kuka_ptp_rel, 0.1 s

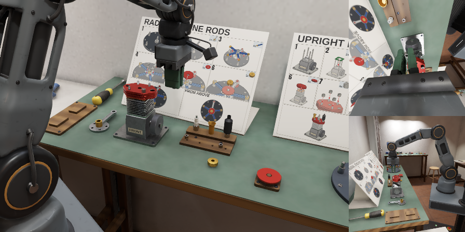R joints -15 17 96 0 67 -100, 494 113 171, 0 0 -100, -91 -42 0, 9. Torso joints 462. Base. Camera -5 -469 488, 57 66 -48, 76 -65 2

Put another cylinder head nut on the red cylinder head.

PTP_REL {A1 -2.22, A2 -0.66, A3 -0.17, A4 -0.08, A5 0.80, A6 -10.06}
GRIP(6.0)
